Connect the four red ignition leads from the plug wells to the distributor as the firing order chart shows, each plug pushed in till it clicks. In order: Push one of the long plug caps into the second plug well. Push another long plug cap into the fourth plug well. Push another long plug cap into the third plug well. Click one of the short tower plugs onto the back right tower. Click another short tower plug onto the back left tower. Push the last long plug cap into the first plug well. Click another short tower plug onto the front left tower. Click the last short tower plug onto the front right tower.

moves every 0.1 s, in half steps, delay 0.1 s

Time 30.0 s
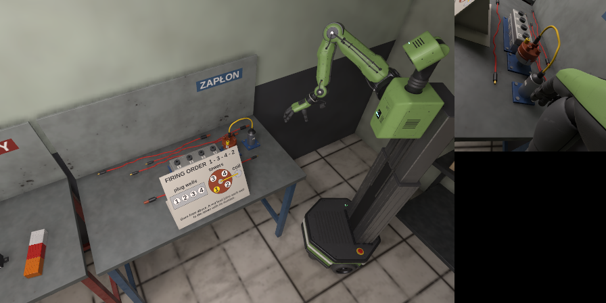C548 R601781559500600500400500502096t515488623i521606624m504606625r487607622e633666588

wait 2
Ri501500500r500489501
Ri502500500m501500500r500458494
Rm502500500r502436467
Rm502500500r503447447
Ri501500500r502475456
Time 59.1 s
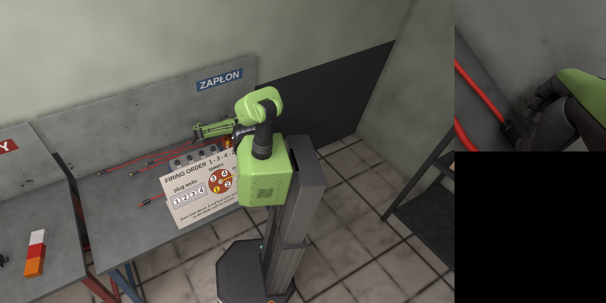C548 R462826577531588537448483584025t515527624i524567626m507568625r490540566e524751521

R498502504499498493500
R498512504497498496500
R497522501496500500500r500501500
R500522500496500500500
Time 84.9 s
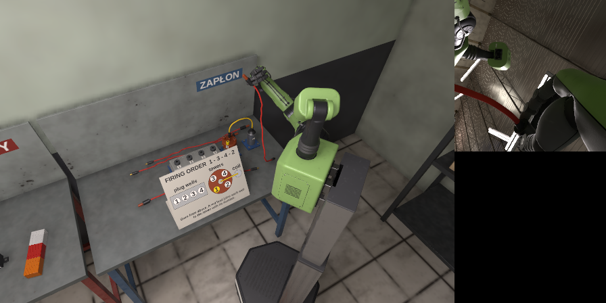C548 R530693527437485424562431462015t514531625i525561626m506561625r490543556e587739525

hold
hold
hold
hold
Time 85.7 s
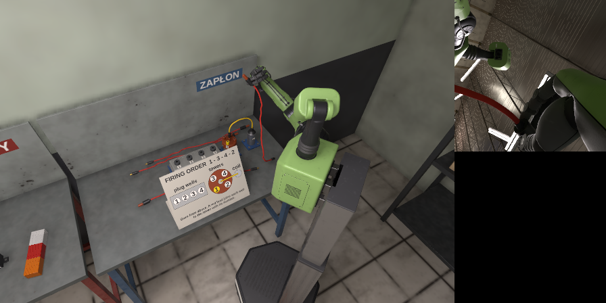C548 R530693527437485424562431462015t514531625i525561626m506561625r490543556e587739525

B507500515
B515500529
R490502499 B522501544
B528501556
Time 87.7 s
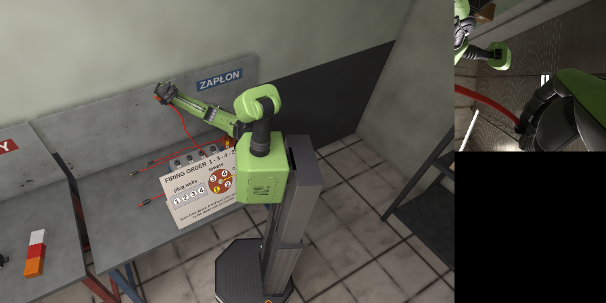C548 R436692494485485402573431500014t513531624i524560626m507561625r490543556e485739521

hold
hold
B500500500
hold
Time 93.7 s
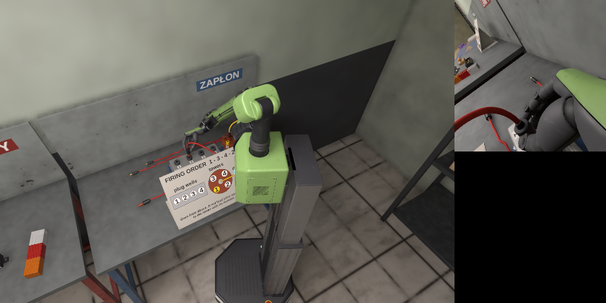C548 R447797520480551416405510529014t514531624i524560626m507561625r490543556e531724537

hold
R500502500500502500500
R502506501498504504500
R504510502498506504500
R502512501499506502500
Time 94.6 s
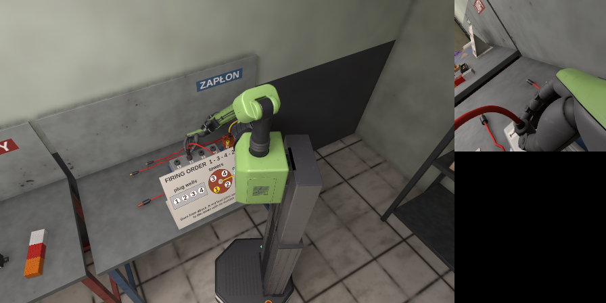C548 R447800520474549417407509535014t514531624i523560626m507561625r490543556e534728535

R503512499500506500500t507534485i498480492m499486494
R500496500500498500500t507539481i497477490m499484492
hold
hold
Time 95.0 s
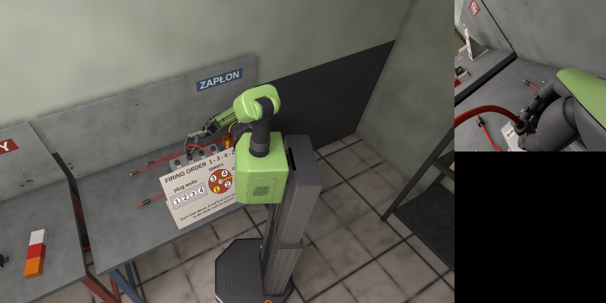C548 R447802520472549418407508537014t514532624i524560626m507561625r490543556e535730534

hold
hold
hold
hold
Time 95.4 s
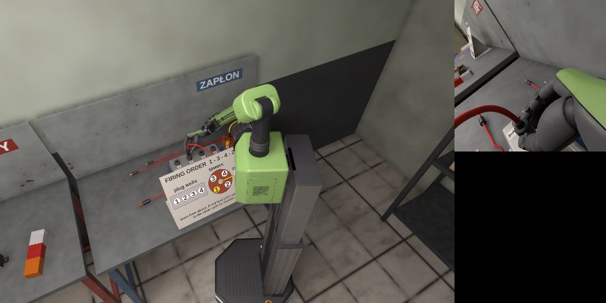C548 R447801520473549417407508536014t514532624i523560626m507561625r490543556e534729535

R500500500
R500504500500502500500t507536483i497479491m498486493
R501506498500504500500t506528489i498483494m499489496r500500499
R501508498501504498500t506532486i498481492m499488494
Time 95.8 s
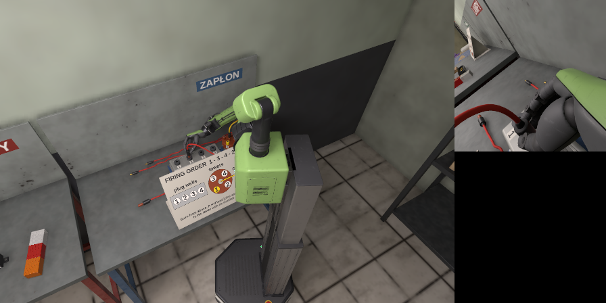C548 R447801520471549418407508537014t515531624i522561626m506560625r490543556e535730534

R503512499501504498500t506535484i498479492m499486494
R503512499500504500500t505539481i496477490m498484493
R501512498500504500500r500500501
R501510498501504498500m499484492
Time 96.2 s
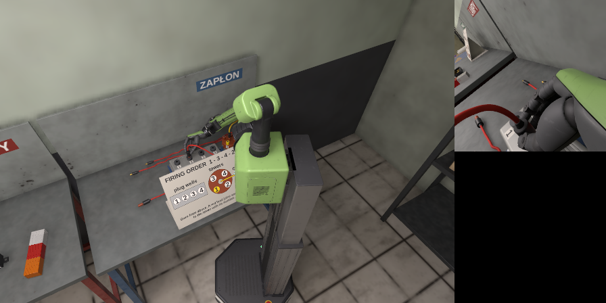C548 R447803520470549418408508539014t514532624i524560626m506560625r490543555e536731534

R504510497501504498500
R503512499
R503510504
R501510503501504498500
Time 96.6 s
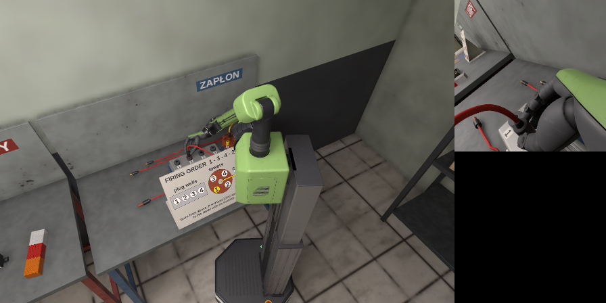C548 R447804520468549419409508540014t515532624i523560626m507560625r490543556e536732533

R497510501501506498500
R498512499
R499512497
R500514496i497479491m498483492
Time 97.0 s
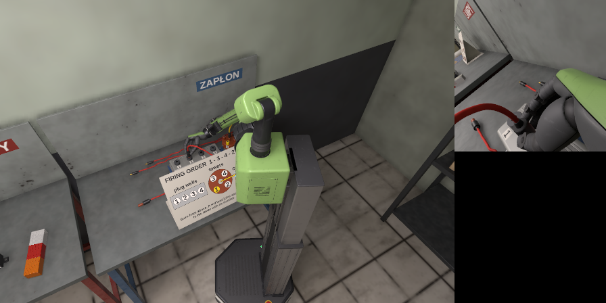C548 R447804520466549419410507542014t516531624i523560626m507560624r490543556e537733533

R504514497
hold
R502512501499504497500
R501510503
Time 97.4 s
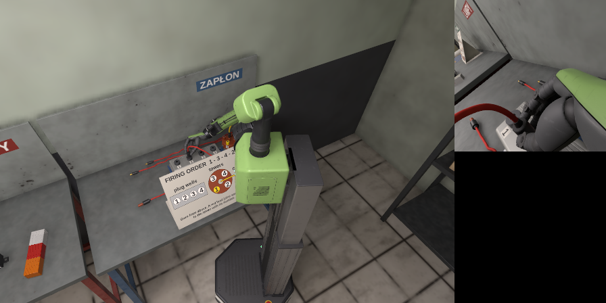C548 R447805520466549420410508542014t517531624i525560626m506560625r490543556e537733533

R500510500501504498500
R496510498501504498500
R497510496
R500510496
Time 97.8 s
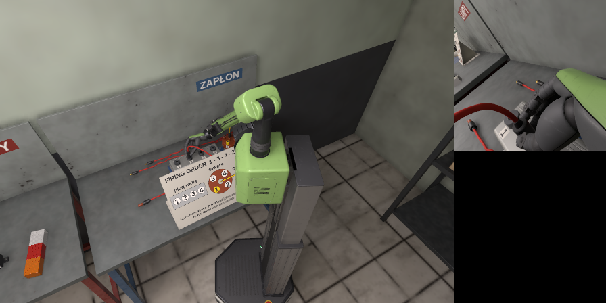C548 R447806520464549420411508545014t517531624i525560626m506560625r490543556e538734532

R501510494
R504510497
R504510500501502498500
R502510501501504498500
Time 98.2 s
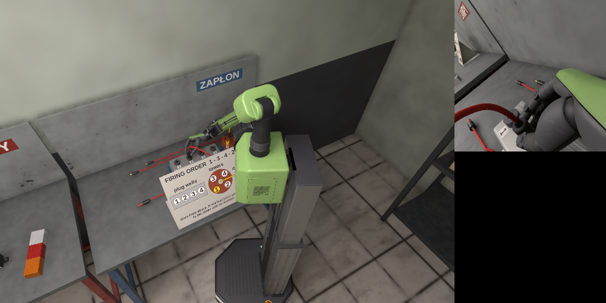C548 R448806520464549420411508545014t517531624i525560626m506560625r490543556e538735532

R499512502501506498500
R498512499
R497514496501504498500
R498514495
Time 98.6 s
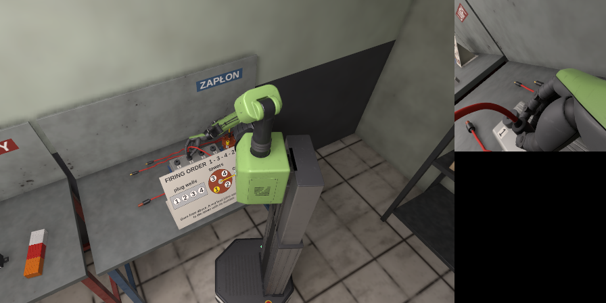C548 R448807520463549421412507546014t517531624i525560626m506560625r490543556e538736531

R500516496
R502516496
R503516499
R502518501502504496500
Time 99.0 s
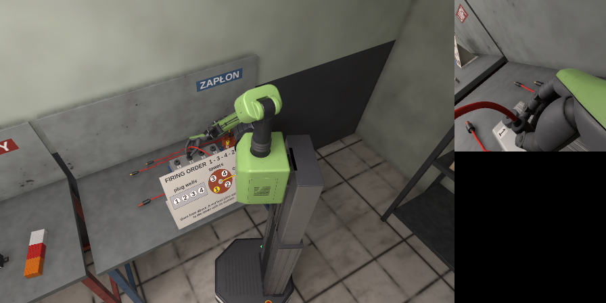C548 R448807520462548421412507546014t518531624i525560626m506560625r490543556e538736531

R500518500502506496500
R496518498500508496500
R495520496
R498520495
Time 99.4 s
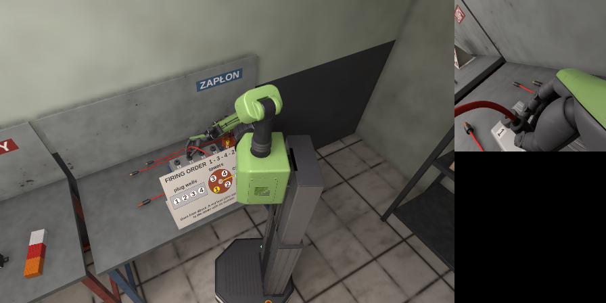C548 R448808520461548422413508548014t519531624i525560626m506560625r490543556e539737531

hold
R502520496
R504520497
R492504503501500498500
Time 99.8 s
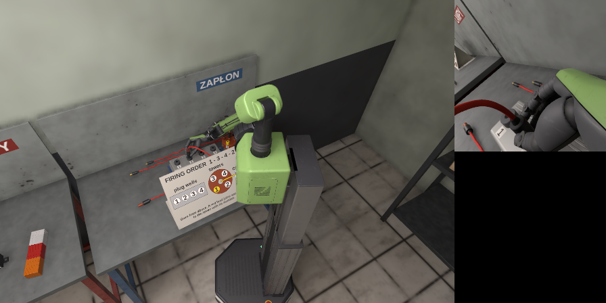C548 R448808520460548422413507548014t520531624i525560626m507560625r490543556e539737530

hold
hold
R496506500
hold
hold
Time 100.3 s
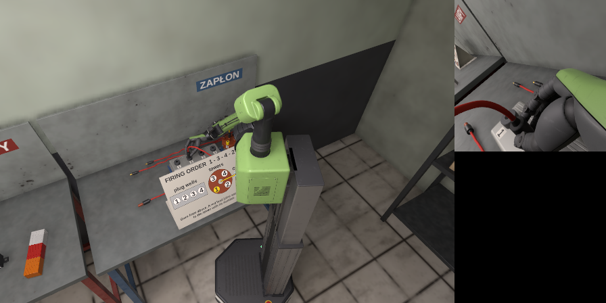C548 R447807520461548421412507548014t519530625i525559626m506559625r490543556e539737531

R498504499498500499500t500531487i497485494m500488494
R499504497t500511497i499495498m500496498
R500504496t500499500i500501500m500501500
R500502496501500498500t500498500i499502500m499502500
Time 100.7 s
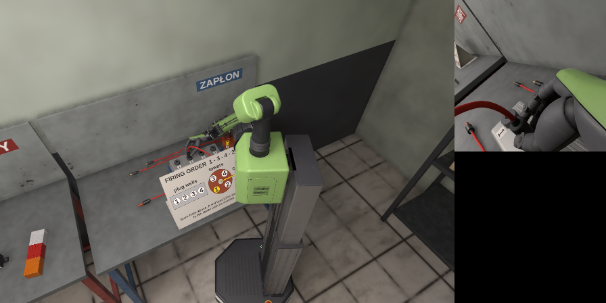C548 R447808520462547421412508547016t519529625i525560626m506559624r490543556e539737531

Rt500497500i500503500m499504500
R501502498500500500500t500497500i500504500m500505501
R501502498t498491500i500512500m500514501r500498504
Rt497493500i499510500m500516502r500499505
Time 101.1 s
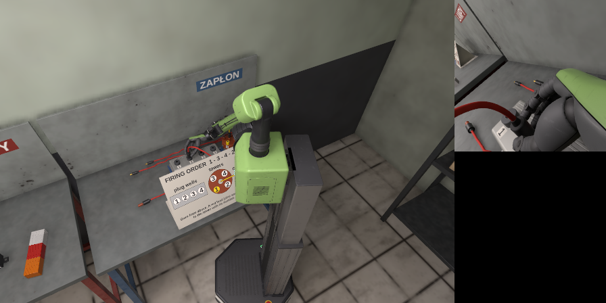C548 R447808520462548421412508547022t519525625i525564626m506561624r490543556e539737531

Rt497496500m500516501r500499505
Rm500504501r500499506
Rt499501500m500498500
R502498501t499501500m500495500r500499504
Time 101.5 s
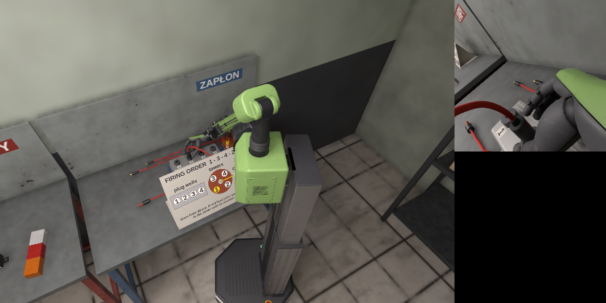C548 R447808520462548421412508547040t516520625i524573626m506577626r490541563e539737531

R505490509497496501500
R506478520496492500500
R501460534494486499500
R494442541493484501500
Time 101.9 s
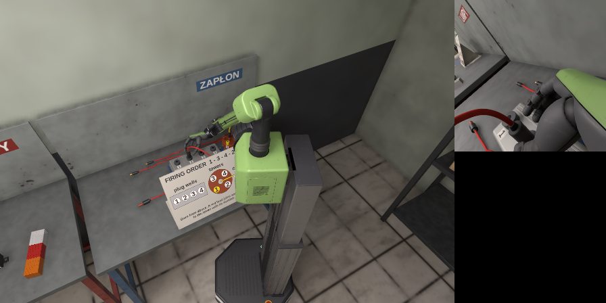C548 R448804523466546418410509543037t515521625i524573626m506573625r490541566e538735532

R468434540496490503500
R440434533504500506500
R422438520508506511500
R414442512511512514500
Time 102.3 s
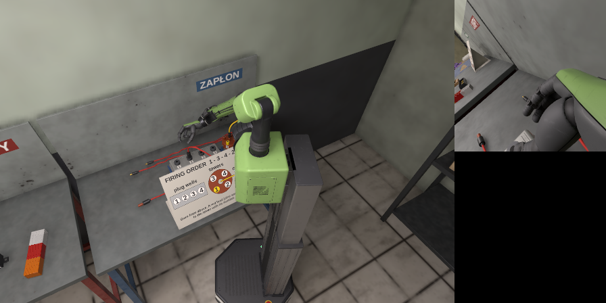C548 R439790531468545417408506538037t515521625i524573626m506573625r490541566e530727536

R412446502512516517500
R413448496513518519500
R413448487515520520500
R414448481514522522500
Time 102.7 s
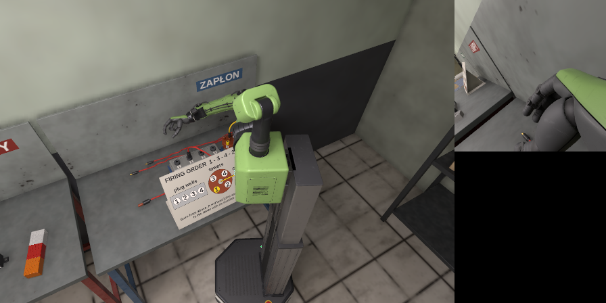C548 R417777532451547427414488550037t515521625i524573626m506573625r490541566e524727536

R418446472512524521500
R422444465512526521500
R428438457513526519500
R436436449512526517500
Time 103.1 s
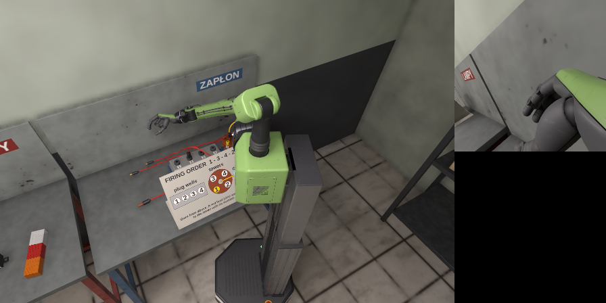C548 R401766526434545440426472561037t515521625i524573626m506573625r490541566e522733534

R445432443510526516500
R457428437509524513500
R468424433508520511500
R479424432507518508500
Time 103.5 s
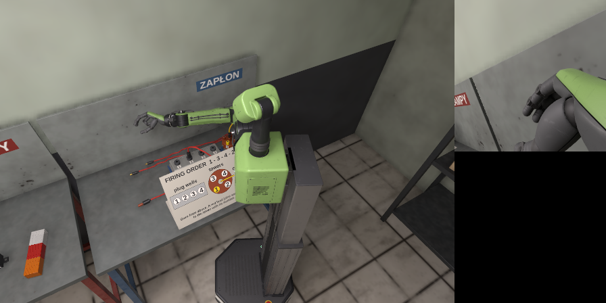C548 R389748513419541458443459571037t515521625i524573626m506573625r490541566e514746527

R492430434508514506500
R500438440506508505500
R505450453506504505500
R507462466507500503500
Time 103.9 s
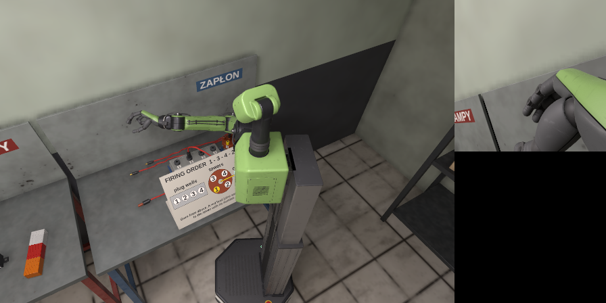C548 R388735501415540466450454573037t515521625i524573626m506573625r490541566e509753521

R506480483
hold
hold
hold
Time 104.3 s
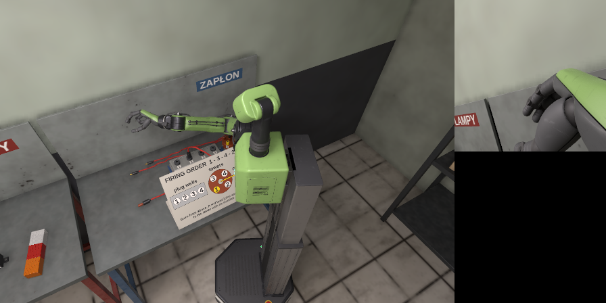C548 R389732498414540467450451572037t515521625i524573626m506573625r490541566e507754520

hold
hold
hold
R499500502
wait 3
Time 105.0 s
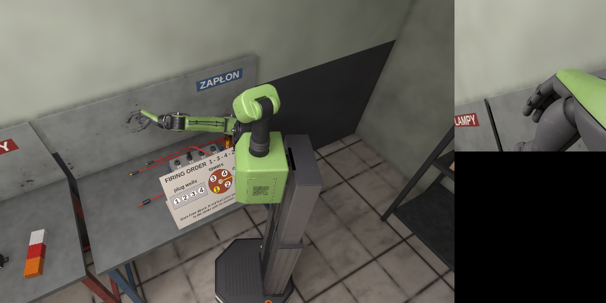C548 R389732498414540467450451572037t515521625i524573626m506573625r490541566e507754520

B498500495
B494500483
B488500466
B482501451
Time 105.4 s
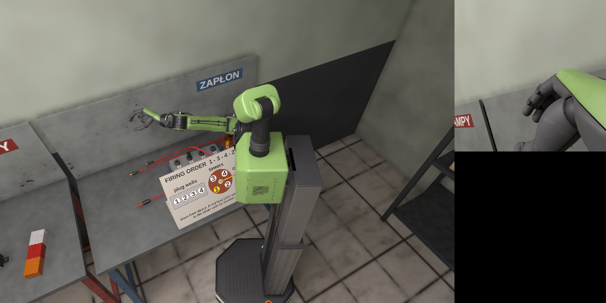C548 R393732503413540470452452573037t515521625i524573626m506573625r490541566e510754521

R509496504 B477501440
B475501435
B476501436
B479501443
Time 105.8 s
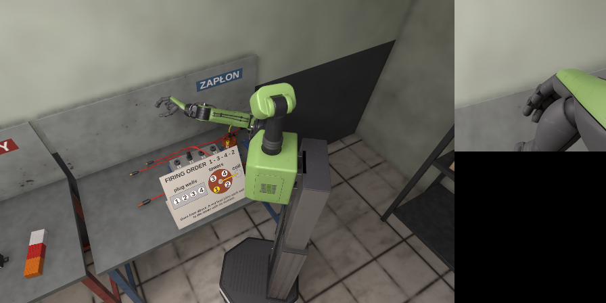C548 R428732531409540489469452582037t515521625i524573626m506573625r490541566e547753524

B483501455
B489500471
R494500499 B495500489
R490502497 B497500502
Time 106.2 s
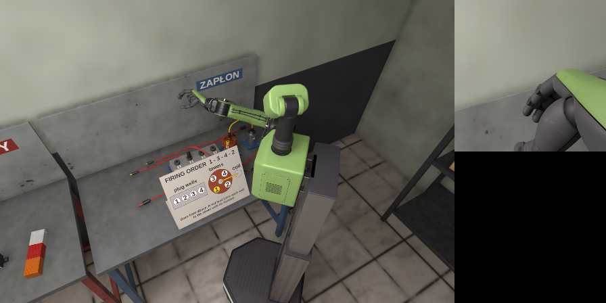C548 R445731541408540497477451584037t515521625i524573626m506573625r490541566e562753523

B494500509
R498500498 B490500514
B485500520
B481500525
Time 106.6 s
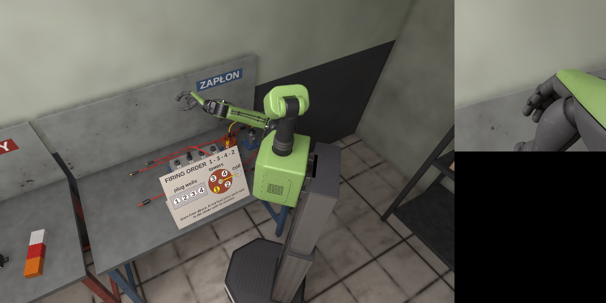C548 R443732535408540494473452583037t515521625i524573626m506573625r490541566e562754522

R500498498 B477500530
B473499536
R498500498500500500500 B468499542
B464499545
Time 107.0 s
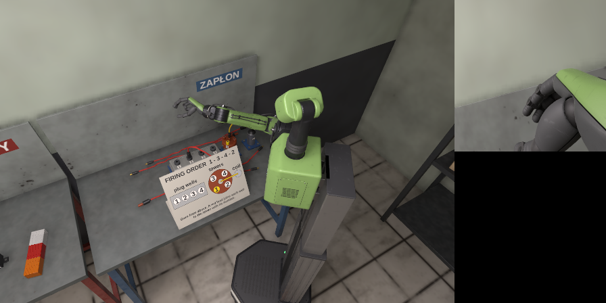C548 R441732521409540486466451580037t515521625i524573626m506573625r490541566e561754519

B461498549
B458498555
B455498558
R498500499 B451497561
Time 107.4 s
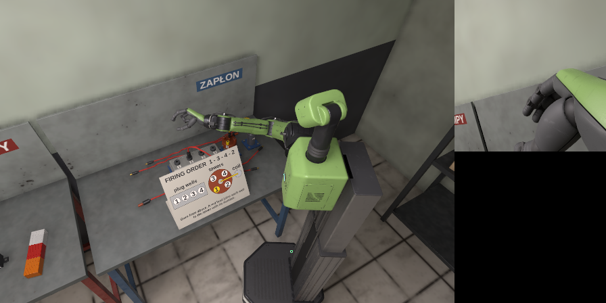C548 R443732494413540470452451573037t515521625i524573626m506573625r490541566e561755512

B448497566
B446497569
B444496572
R500500500 B441496575
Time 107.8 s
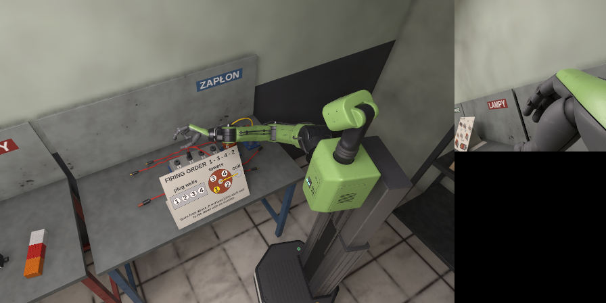C548 R451732462422540452438451561037t515521625i524573626m506573625r490541566e563755505

B439496577
B437495580
B436495582
B435495581
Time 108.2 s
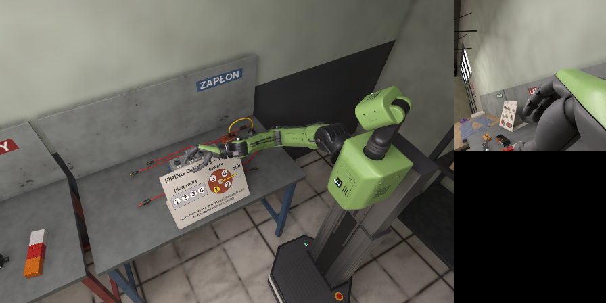C548 R469732428436540434425451544037t515521625i524573626m506573625r490541566e566755497

B435495582
B434494584
B434494584
B434494582
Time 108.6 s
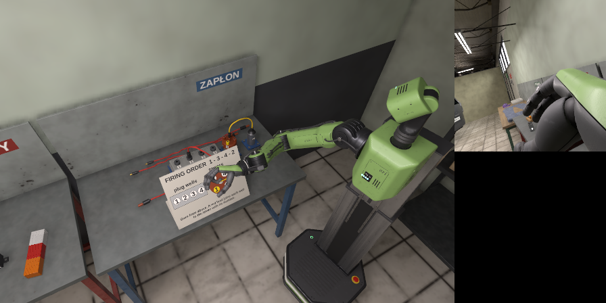C548 R496732399455540420416451523037t515521625i524573626m506573625r490541566e572755491

B434494581
B435494581
B436494580
B437495578
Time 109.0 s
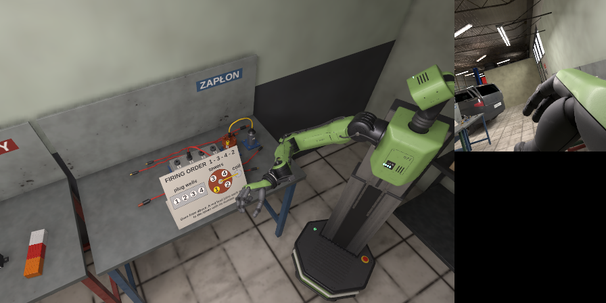C548 R525732380474540412413451504037t515521625i524573626m506573625r490541566e578755487

B438495576
B440495575
B443495572
B445495569
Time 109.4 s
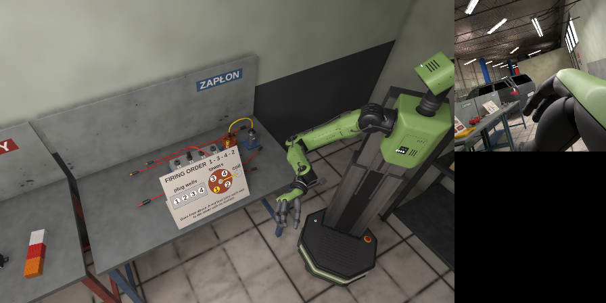C548 R560732368496540408414451483037t515521625i524573626m506573625r490541566e585755484

B447496565
B450496560
B454496557
B457497553
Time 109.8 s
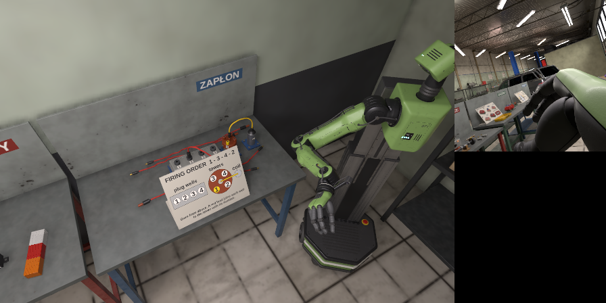C548 R591732364515540409420451465037t515521625i524573626m506573625r490541566e592755483

R498502499 B459497546
B463498542
B467498537
B471498532
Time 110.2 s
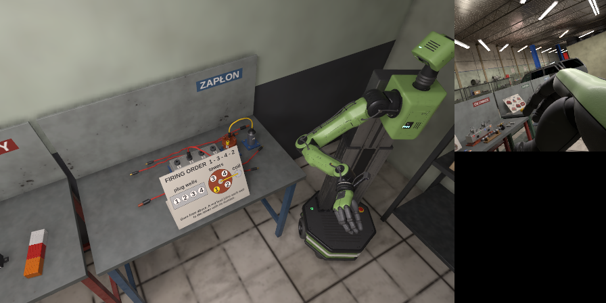C548 R618732366531540413427451452037t515521625i524573626m506573625r490541566e599755483

B475499526
R499502497 B479499520
B483499516
R497500501 B487499512
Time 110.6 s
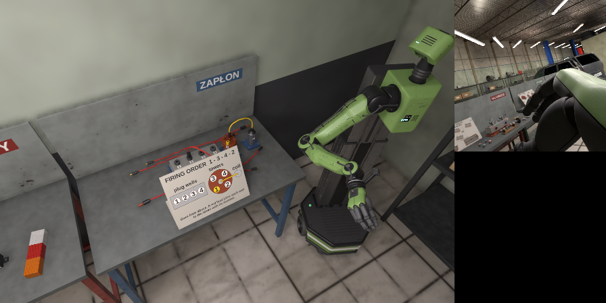C548 R630732369538540416431451446037t515521625i524573626m506573625r490541566e601754484

B492499508
B496499504
B499499499
B498499492
